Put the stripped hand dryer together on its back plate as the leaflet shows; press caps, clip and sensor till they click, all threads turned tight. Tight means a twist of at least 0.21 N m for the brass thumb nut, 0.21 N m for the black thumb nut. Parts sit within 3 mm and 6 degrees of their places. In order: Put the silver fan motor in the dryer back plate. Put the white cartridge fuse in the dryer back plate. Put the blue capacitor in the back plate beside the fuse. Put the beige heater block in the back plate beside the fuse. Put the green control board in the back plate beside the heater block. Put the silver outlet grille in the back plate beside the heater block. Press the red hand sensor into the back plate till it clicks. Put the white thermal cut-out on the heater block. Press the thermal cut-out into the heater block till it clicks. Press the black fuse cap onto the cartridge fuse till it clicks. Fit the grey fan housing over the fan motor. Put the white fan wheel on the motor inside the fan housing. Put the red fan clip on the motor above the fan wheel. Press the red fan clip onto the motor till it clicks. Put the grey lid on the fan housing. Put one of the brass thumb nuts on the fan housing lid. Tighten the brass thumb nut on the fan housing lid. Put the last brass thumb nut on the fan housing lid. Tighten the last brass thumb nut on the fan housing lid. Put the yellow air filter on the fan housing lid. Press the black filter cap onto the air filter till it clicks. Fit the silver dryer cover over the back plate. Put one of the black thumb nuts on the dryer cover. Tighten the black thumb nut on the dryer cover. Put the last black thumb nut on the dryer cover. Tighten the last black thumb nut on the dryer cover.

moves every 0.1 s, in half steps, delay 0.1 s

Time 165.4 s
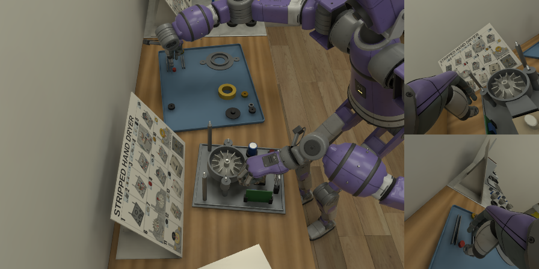C551 R469739545500600500516500599028t515525624i523568625m506568625r490540566e535678543 L534723388474597498596526511012t515467624i523440625m506440626r490460566e633687350

R500530500498500501500
R500540500
R500538500
R500536500
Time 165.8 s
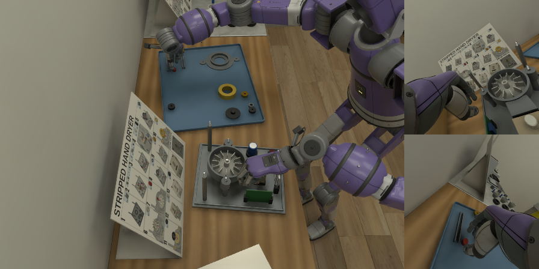C551 R469745545500600500516500599028t515525624i523568625m506568625r490540566e535680542 L534723388474597498596526511012t515467624i523440625m506440626r490460566e633687350

R500532500
hold
R500506500
R500500500
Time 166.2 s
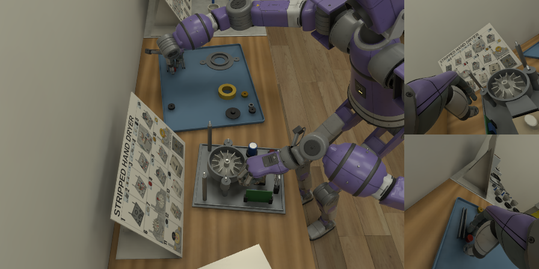C551 R469750545500600500516500599028t515525624i523568625m506568625r490540566e535683541 L533723388474597498596526511012t515467624i523440625m506440626r490460566e633687350

Rt500506500i500495500m500495500
Rt500511500i500489500m500489500
Rt500504500i500499500m500499500
Rt500508498i500497499m500497499r500500498
Rt500503500i500496500m500496500r499500500
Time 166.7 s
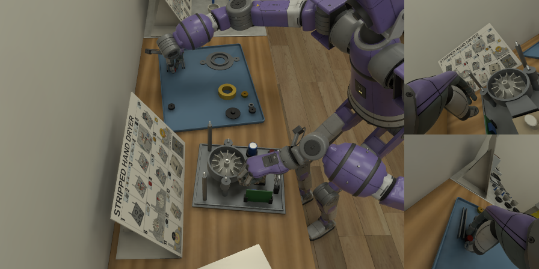C551 R469750545500600500516500599013t515533624i524561625m506561625r490540566e535683541 L534723388474597498596526511012t515467624i523440625m506440626r490460566e633687350

Rt500501500i500498500m500498500r500500501
Rt500504499i499497499m500498499r500500499
Rt501510496i499497498m500498498r500500497
Rm500497498r500500497
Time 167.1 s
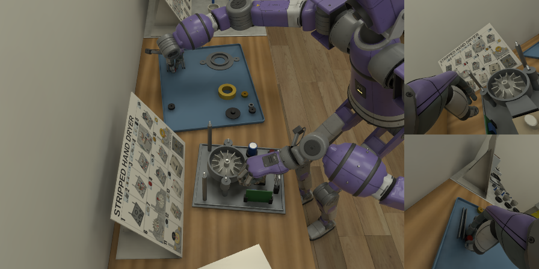C551 R469750545500600500516500599011t515534624i523560625m506560625r490540566e535683541 L534723388474597498596526511012t515467624i523440625m506440626r490460566e633687350

Rt501509497i500495499m500496499r500500497
Rr500500497
hold
Rm499495498r500501497
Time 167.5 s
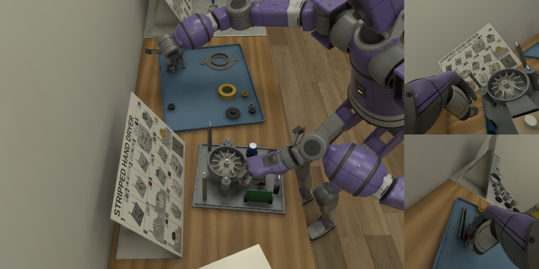C551 R469750545500600500516500599009t515537623i524560625m506560625r490540561e535683541 L534723388474597498596526511012t515467624i523440625m506440626r490460566e633687350

R502486499
R502460496
R514438477500490500500i499495498r500501498
R532430442500472500500e518460548
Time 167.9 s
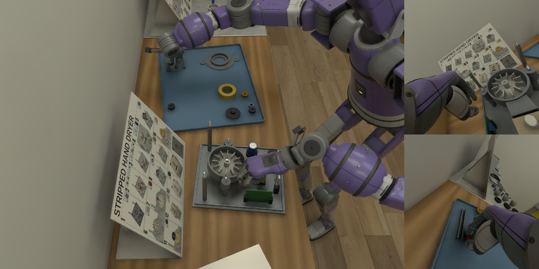C551 R469749545500600500516500599008t515537623i524560625m506559625r490541559e535681542 L533723388474597498596526511012t515467624i523440625m506440626r490460566e633687350

R553432412500458500500
R563436398499452498500r500501499
R566436392501450497500
R569436388501448497500
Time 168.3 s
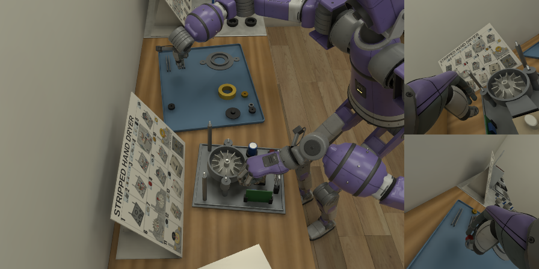C551 R478733530499600500491500600008t515537623i524559625m506559625r490542557e539675551 L534723388474597498596526511012t515467624i523440625m506440626r490460566e633687350

R568438386499448498500
R567438382499446498500e488466484
R564444381499446498500e480446468
R562446378501442497500e476430454
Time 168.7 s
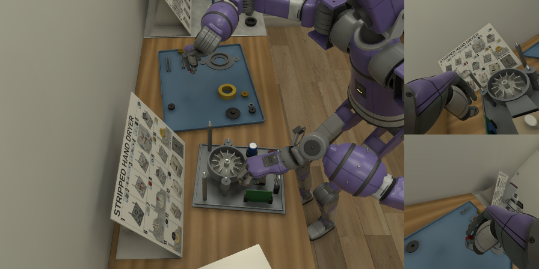C551 R492721507499600500456500590008t515537623i524559625m506559625r490543556e538671551 L534723388474597498596526511012t515467624i523440625m506440626r490460566e633687350

R559452373501440497500e475422442 Le502498499
R555460370501440497500e479418433
R551466368499440498500e481432425
R547474368499438498500e482458424
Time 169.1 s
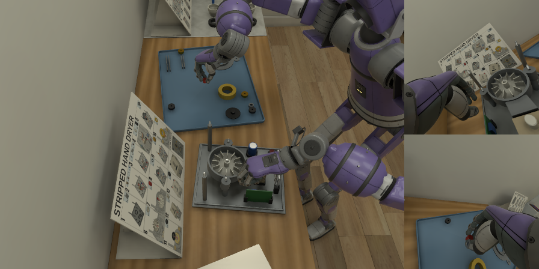C551 R504711482499600500424499565008t515537623i524559625m506559625r490543556e534656539 L534723388474597498596526511012t515467624i523440625m506440626r490460566e633687350

R541484363499436498500e482476416
R534494363499436498500e485486417
R528502361499434498500e488494418
R525508364497436499500e490510424
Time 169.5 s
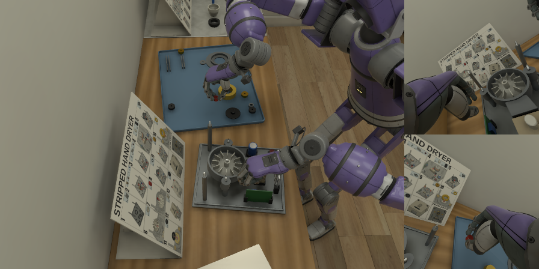C551 R512707455500600501403500526008t515537623i524559625m506559625r490543556e530649523 L534723388474597498596526511012t515467624i523440625m506440626r490460566e633687350

R520510364498436501500
R519516362498436501500
R518530372498440501500
R513558402497454499500
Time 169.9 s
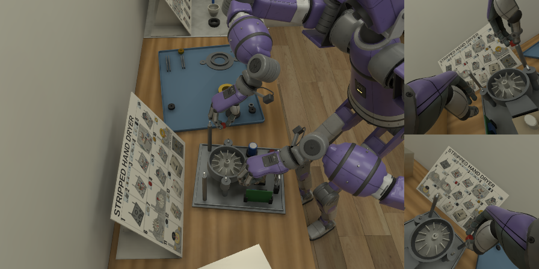C551 R517709427500600501402500481008t515537623i524559625m506559625r490543556e529651506 L534723388474597498596526511012t515467624i523440625m506440626r490460566e633687350

R507578436497470499500e499544461
R502576470497486499500e499538479
R500556493
R498530501
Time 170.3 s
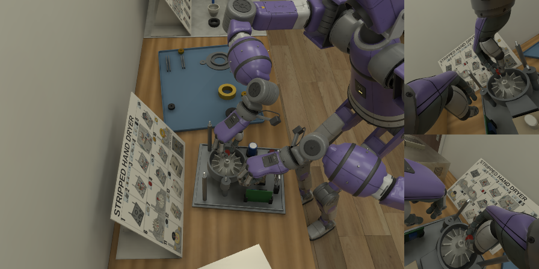C551 R519722412500600501409501459008t515537623i524559625m506559625r490543556e529659496 L533723388474597498596526511012t515467624i523440625m506440626r490460566e633687350

hold
R497500499498500501500
R500500500
hold
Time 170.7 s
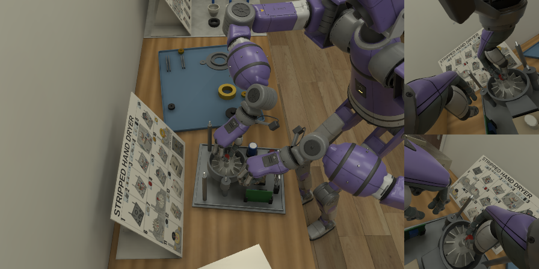C551 R519726412500600500409500458008t515537623i524559625m506559625r490543556e529661496 L534723388474597498596526511012t515467624i523440625m506440626r490460566e633687350

Rt499508498i498495499
hold
hold
R500504500497500499500
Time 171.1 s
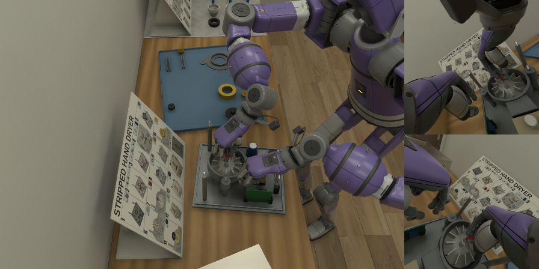C551 R519726412500600500409500458008t515536624i523559625m505559625r490543556e529661496 L534723388474597498596526511012t515467624i523440625m506440626r490460566e633687350

R500508500496500500500
R500512500
R500510500
R500508500
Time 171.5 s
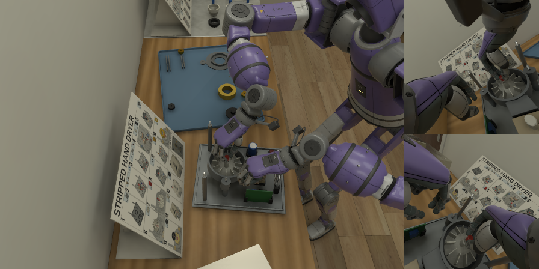C551 R519727412500600498409499458008t514536624i523559625m505559625r490543556e528662497 L534723388474597498596526511012t515467624i523440625m506440626r490460566e633687350

R500508500
hold
hold
hold
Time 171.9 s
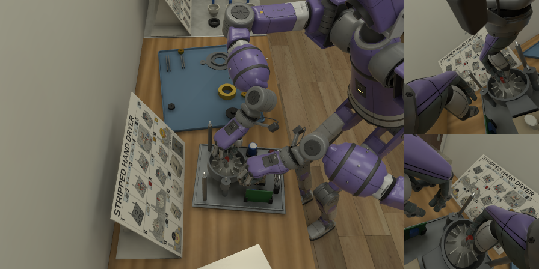C551 R519728412500600498409499458008t514536624i523559625m505559625r490543556e528663497 L534723388474597498596526511012t515467624i523440625m506440626r490460566e633687350

hold
hold
R500502500t502516494i499491497m501493497
Rt502515495i499492497m500493497
Rt500505498i499498499m500498499
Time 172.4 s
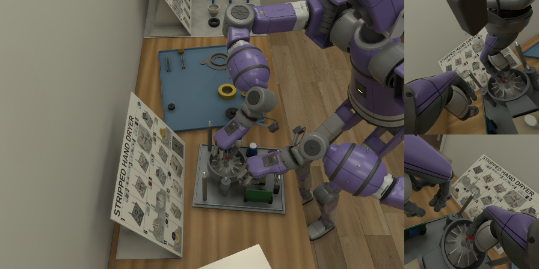C551 R519729412500600498409499458008t515536624i523559625m506559625r490543556e528663497 L534723388474597498596526511012t515467624i523440625m506440626r490460566e633687350

Rt500499500i499501500m499501500
Rt500498500i500502500m500502500
Rt500498500i500502500m500502500
Rt500498500i500502500m500503500
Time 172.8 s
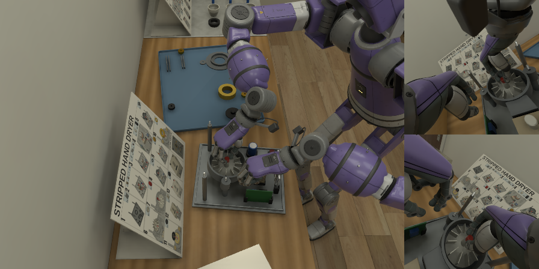C551 R519729412500600498409499458012t515534624i523561625m506561625r490543556e528664497 L534723388474597498596526511012t515467624i523440625m506440626r490460566e633687350

Rt500496500i500504500m500504500
Rm500503500r500499502
Rt500497500r500499505
Rt500498500r500499505
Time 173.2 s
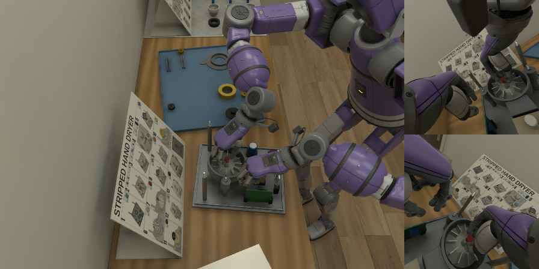C551 R519729412500600498409499458019t515531624i523565625m506565625r490542557e528664497 L534723388474597498596526511012t515467624i523440625m506440626r490460566e633687350

Rm501501500r500499506
R500496500502500499500r500499505
R500492500504500500500
R500488500504500500500
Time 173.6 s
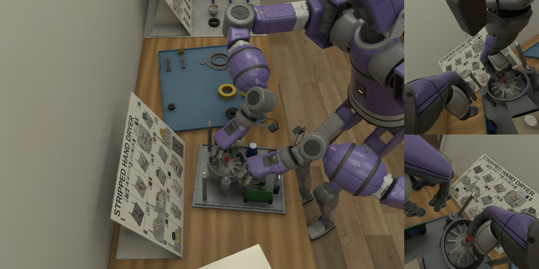C551 R519728412500600498409499458021t514529624i523565625m506565625r490541565e528663497 L534723388474597498596526511012t515467624i523440625m506440626r490460566e633687350

R500488500
R500490500
R500496500
Rt501499500
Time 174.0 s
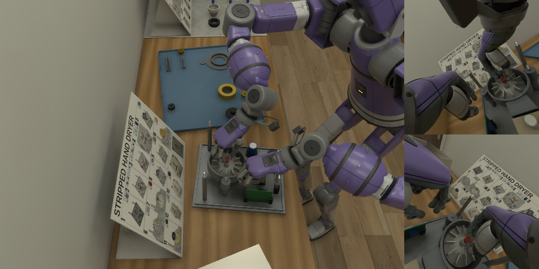C551 R519726412500600500409500458021t514529624i523565625m507566625r490541565e529662496 L534723388474597498596526511012t515467624i523440625m506440626r490460566e633687350

Rt501501500i500498500m500498500
Rt500503500i500496500m500496500
Ri500495500
Rt500503501i500495500m500496500
Rt500502501i500495500m500496501
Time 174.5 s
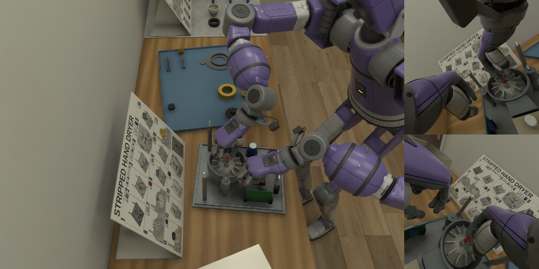C551 R519726412500600500409500458015t515532624i523561625m507562625r490541565e529662496 L534723388474597498596526511012t515467624i523440625m506440626r490460566e633687350

Rt500503500i500495500m500496500
Rt500505500m500496500
Rt500504499i500498499m500498499
Rt501513496i499494498m499494498r500500499
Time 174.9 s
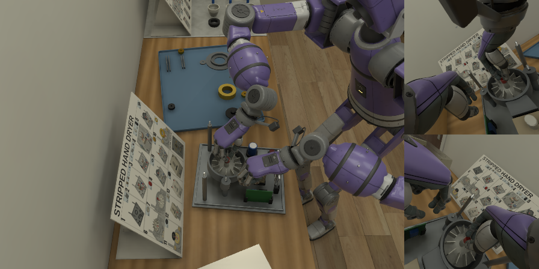C551 R519726412500600500409500458006t515536624i523555625m507557625r490541565e529662496 L534723388474597498596526511012t515467624i523440625m506440626r490460566e633687350

Rt501509497i499496499m499496498r500500497
Rt501505498m500497499
Rt500499500i500499500m501500500r500500497
Rt500494502i501502501m500503502r500499503
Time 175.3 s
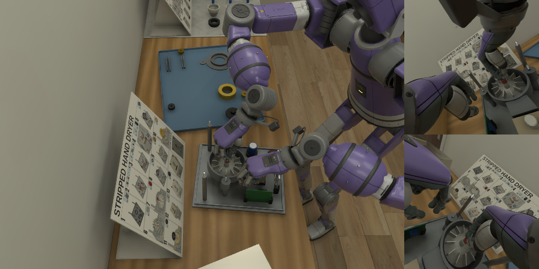C551 R519726412500600500409500458000t516543622i523553625m506553624r490541563e529662496 L534723388474597498596526511012t515467624i523440625m506440626r490460566e633687350

R500502500t500498501i500501500m500501501r500500502
R500506500t501505499i500498499m500498499r500501500
R500510500t500499501i500502500m500501501r500500502
R500512500i501504501m500502501
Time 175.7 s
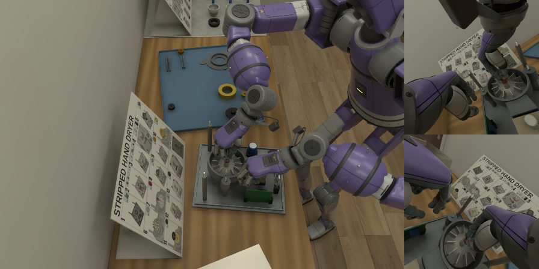C551 R519727412500600500409500458000t516542623i523552624m506553624r490541564e529662496 L534723388474597498596526511012t515467624i523440625m506440626r490460566e633687350

R501514502
R503516501i501504502
R503518501i501505502m500503502
R502522503
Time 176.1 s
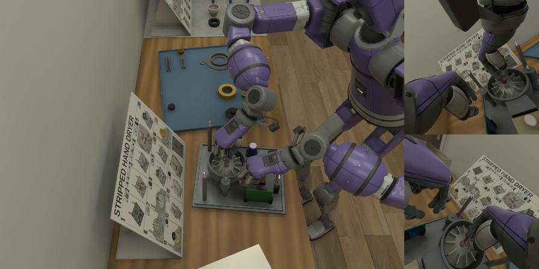C551 R519727412499600499409499458000t515538624i523553624m506554624r490540566e529663496 L534722388474597498596526511012t515467624i523440625m506440626r490460566e633687350

R502524503i502506502m500504502
R504528502i502507502m501504503
R504532502m501505503
R504534502i502508503
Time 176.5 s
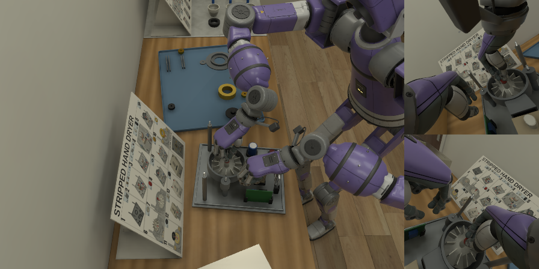C551 R519727412499600499409498459000t515538624i523552624m506553624r490540566e529663496 L534722388474597498596526511012t515467624i523440625m506440626r490460566e633687350

Ri502509503m500506504
Ri502510503m500507504
hold
Ri503511504m501508505
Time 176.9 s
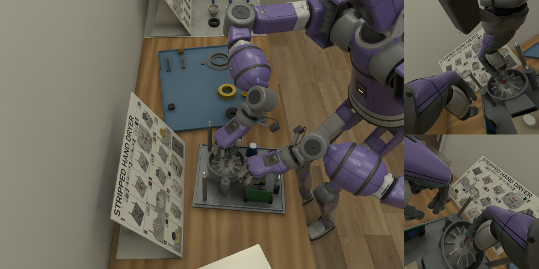C551 R519727412498600498409498459000t515538624i523552624m506553623r490540566e529663496 L534722388474597498596526511012t515467624i523440625m506440626r490460566e633687350

R505532504i503512504m501509505
R502522503t499500500e500504496
R501512502i503513504m501509505e501494497
R501506502m501509505
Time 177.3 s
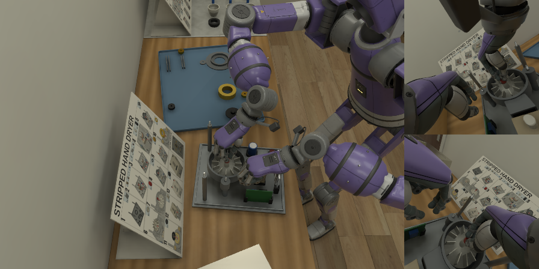C551 R519727412499600499409499459001t515538624i523554625m506555624r490540566e529663496 L534723388474597498596526511012t515467624i523440625m506440626r490460566e633687350

R500500500t500497500i501508501m501512505
R500500500t501491500i498502498m500518503
Rt501491500i498501497m500520502
Ri499500498m499507498
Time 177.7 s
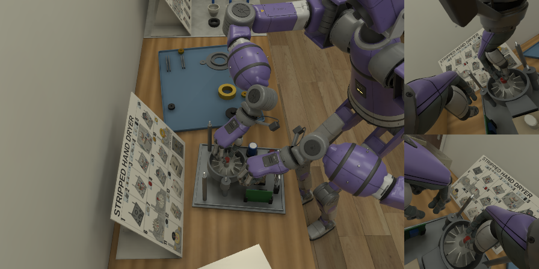C551 R519726412500600500409500458015t515535624i525565627m507565628r490540566e529661496 L534723388474597498596526511012t515467624i523440625m506440626r490460566e633687350

Rt500497500m500495497
Rm500492498
hold
R500506500
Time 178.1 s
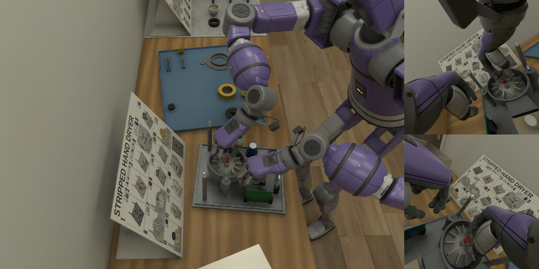C551 R519726412500600500409500458023t515528624i524565625m507567626r490540566e529661496 L534722388474597498596526511012t515467624i523440625m506440626r490460566e633687350

R500514500
R500518500
R500516500
R500510500
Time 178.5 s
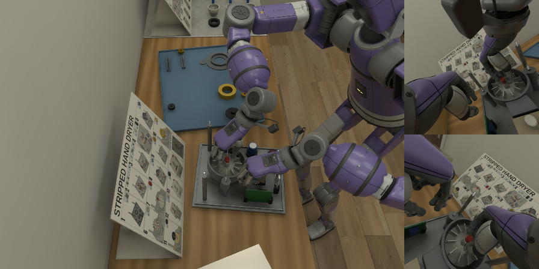C551 R519729412500600500409500458022t515528624i524565625m506566626r490540566e529663496 L534722388474597498596526511012t515467624i523440625m506440626r490460566e633687350

hold
hold
Rt500502500i500498500m500496500
Rt500504500i500495500m500494500
Rt500504500m500494500
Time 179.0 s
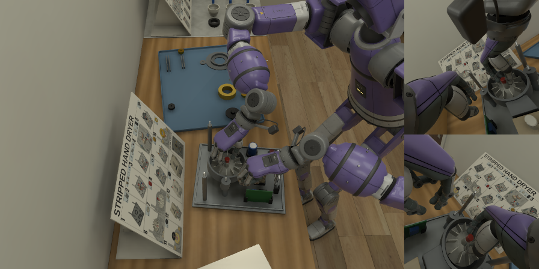C551 R519730412500600500409500458021t515529624i524565625m506565626r490540566e529664496 L534723388474597498596526511012t515467624i523440625m506440626r490460566e633687350

Rt500504500i500495500m500494500
Rt500504500i500495500
Rt500504500m500499499
Rt500504499i499497499m500496498r500500499
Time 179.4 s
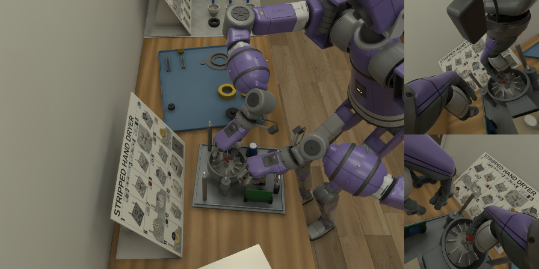C551 R519730412500600500409500458011t515533624i524560626m507559626r490540566e529664496 L533723388474597498596526511012t515467624i523440625m506440626r490460566e633687350

Rt501513495i498494497m499492496r500500497
Rt501514495m499491496
Rt501511496m499493497r500500497
Rt501512496i499492497m500493497r500500497
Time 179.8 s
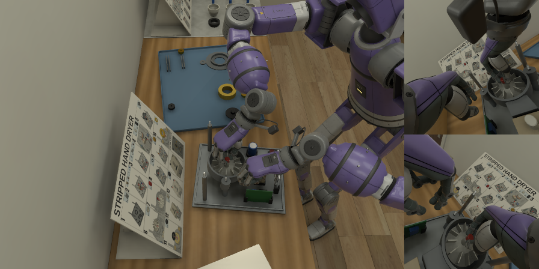C551 R519730412500600500409500458007t515536624i524559625m506557625r490540564e529664496 L533723388474597498596526511012t515467624i523440625m506440626r490460566e633687350

Rt501513495i499491497m500492497r500500497
Rt501514495r500500497
Ri498491497r500501497
R500496500m500492496r500501497
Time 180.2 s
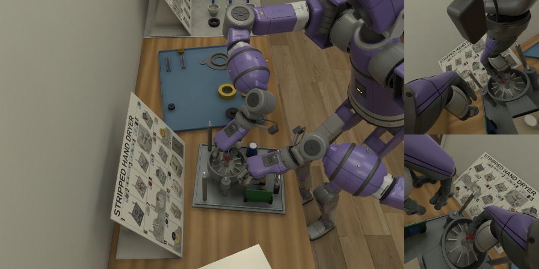C551 R519730412500600500409500458007t516536623i524559625m506557625r490540560e529664496 L533723388474597498596526511012t515467624i523440625m506440626r490460566e633687350

R500492500
Rt500513495r500501498
hold
Rt500512496i498492497m499493497r500501499
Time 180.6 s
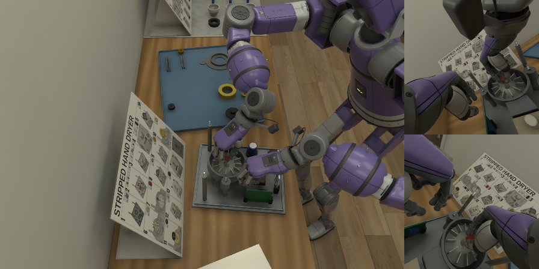C551 R519729412500600500409500458007t516536623i524559625m507557625r490541557e529663496 L534723388474597498596526511012t515467624i523440625m506440626r490460566e633687350

hold
R500498500t499511496i498493497m500494497r500501499
R500494500t499509497i499494498m500495498
R500486500t499508497m500496498
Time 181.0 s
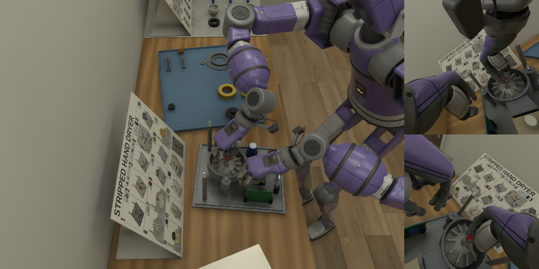C551 R519729412500600500409500458007t516536623i524559625m506556625r490543556e529663496 L534723388474597498596526511012t515467624i523440625m506440626r490460566e633687350

R501484502497500499500t499507498i499495499m500497499
R501486502496500500500i499496499
R500492500t499506498
hold
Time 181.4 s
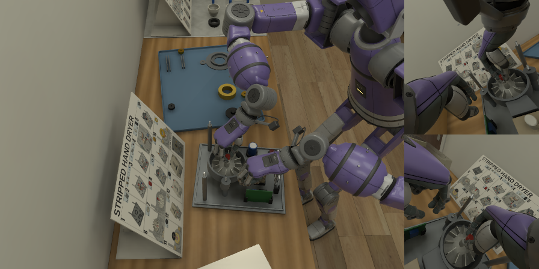C551 R519726413500600498409499458008t516535624i524559625m506557625r490543555e528662497 L534723388474597498596526511012t515467624i523440625m506440626r490460566e633687350

Rm500497499
hold
hold
R500506500498500501500t499506499i499497499
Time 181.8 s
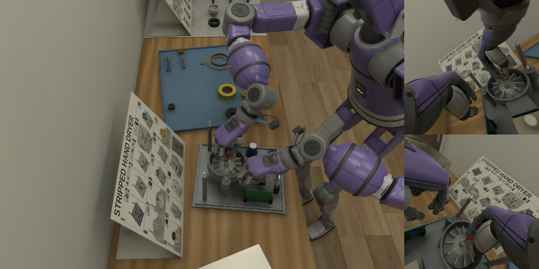C551 R519726412500600498409499458008t515535624i524559625m507557626r490543555e528662497 L534723388474597498596526511012t515467624i523440625m506440626r490460566e633687350

R500510500497500502500
R498512501
R498510501498500501500m500497498
R498508501
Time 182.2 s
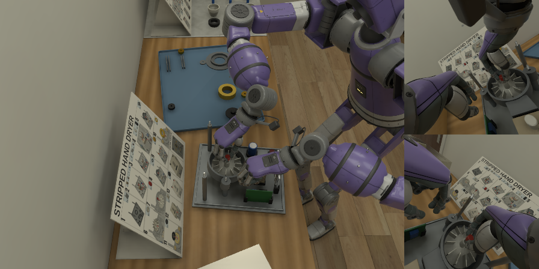C551 R519727412499600497409498458009t515534624i523559625m507557626r490543555e528663498 L534723388474597498596526511012t515467624i523440625m506440626r490460566e633687350

R500508500
R500508500
R500508500
R500506500
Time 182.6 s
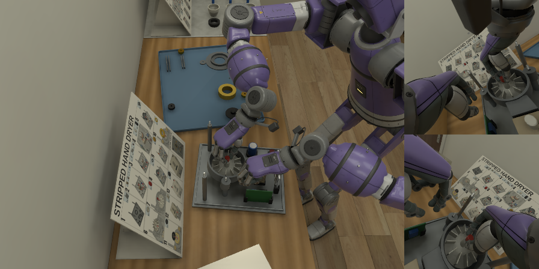C551 R519729412499600496409497458009t515534624i523559625m507557625r490543555e528664498 L534723388474597498596526511012t515467624i523440625m506440626r490460566e633687350

hold
hold
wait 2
R500502500t501510496i500495498m499496498r500500501
R500504500t501509497i500496499m499496499
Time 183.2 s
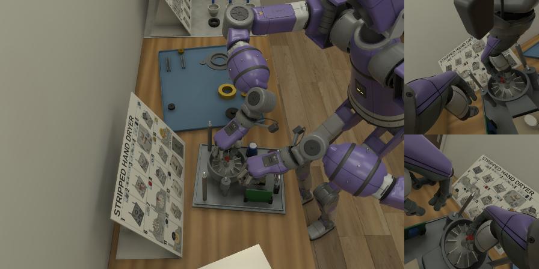C551 R519730412499600496409497458009t515534624i523559625m507557625r490543555e528665498 L534723388474597498596526511012t515467624i523440625m506440626r490460566e633687350

Rt500503500i500499500m500499500r499500500
Rt500498501i499501500m501501500r500500499
Ri499501500m501501500
Rt500498500i499502500m500502500
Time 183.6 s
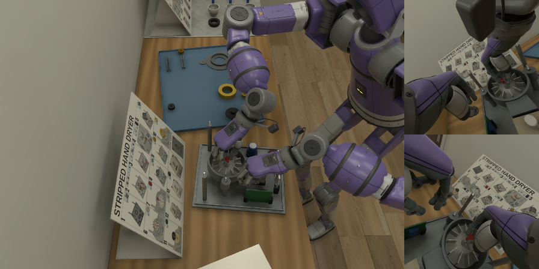C551 R519730412499600496409497458010t515534625i524560625m506558626r489543556e528665497 L534723388474597498596526511012t515467624i523440625m506440626r490460566e633687350

Rt500497500i500503500m500503500
Rt500495500i500505500m500507500r500499502
Rt500496500r500499505
Rr500498508
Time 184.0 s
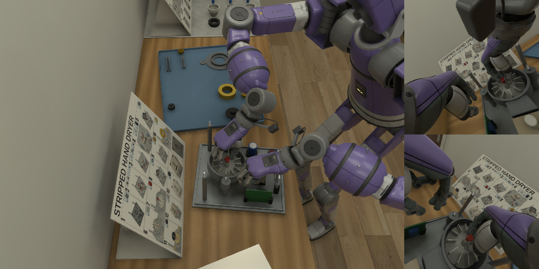C551 R519730412499600496409497458017t515530625i523563625m507562626r490543556e528665497 L534723388474597498596526511012t515467624i523440625m506440626r490460566e633687350

Rr500498506
R500498500r500499505
R502492499504502500500
R502484499508502497500r500500502e503480486
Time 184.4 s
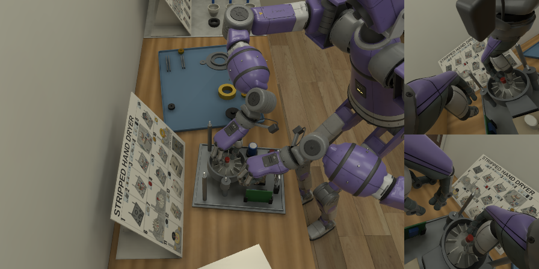C551 R519730412499600496409497458022t515528625i523566625m507566626r490540564e528665497 L534723388474597498596526511012t515467624i523440625m506440626r490460566e633687350

R501480497506500498500
R500484500
R500490500
hold
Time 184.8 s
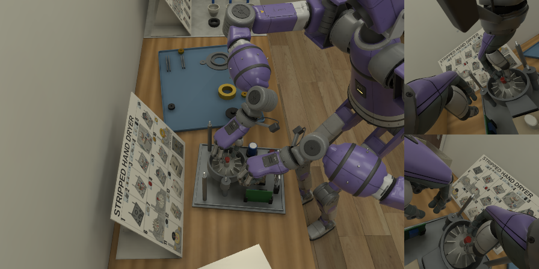C551 R519727412499600500409499459023t515528625i523566625m507566626r490540566e529662496 L534723388474597498596526511012t515467624i523440625m506440626r490460566e633687350

hold
Rt500503500i501497500m499496500
Rt500506500i500495500m499494500
Ri500495500m500494500
